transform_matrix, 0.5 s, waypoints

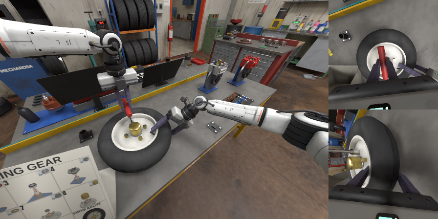R 497 18 877, -9 70 -71, 9 -71 -70, 94. L 524 171 1030, -3 2 -100, 47 -88 -3, 21. Base. Head 0 43. Camera 153 0 1365, 73 0 -68, 0 -100 0
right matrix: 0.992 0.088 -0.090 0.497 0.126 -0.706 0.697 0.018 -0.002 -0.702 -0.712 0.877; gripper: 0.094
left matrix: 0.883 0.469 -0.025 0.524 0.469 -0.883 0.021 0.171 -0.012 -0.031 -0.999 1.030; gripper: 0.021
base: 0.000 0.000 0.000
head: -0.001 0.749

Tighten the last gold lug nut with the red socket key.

right matrix: 0.992 0.089 -0.090 0.497 0.126 -0.706 0.697 0.018 -0.001 -0.703 -0.711 0.877; gripper: 0.084
left matrix: 0.844 -0.535 -0.023 0.523 -0.534 -0.844 0.048 0.172 -0.045 -0.028 -0.999 1.032; gripper: 0.000
